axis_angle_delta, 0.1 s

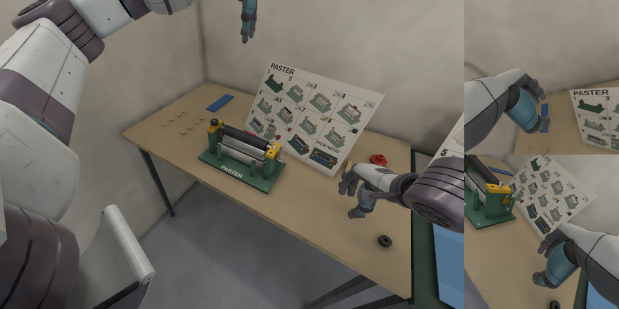R 630 43 891, 1 1 -100, 82 58 2, 48, tips 21 24 153, 34 93 155, 9 92 155. L 775 591 1169, 0 0 -100, -82 -57 0, 43, tips 22 -26 153, 34 -90 154, 9 -89 154. Base. Head 47 45. Camera 205 59 1348, 48 51 -71, 73 -69 0

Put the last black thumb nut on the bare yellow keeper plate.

right position: 0.7 -6.0 0.2; rotation: 0.04 0.05 1.00 4.5; gripper: 4.8; thumb: 0.0 0.0 0.0; index: 0.1 0.0 0.0; middle: 0.0 0.0 0.0
left position: 0.0 0.0 0.0; gripper: 4.2; thumb: 0.0 -0.1 0.0; index: -0.1 -0.1 0.0; middle: 0.0 0.0 0.0
base: 0.0 0.0 0.0
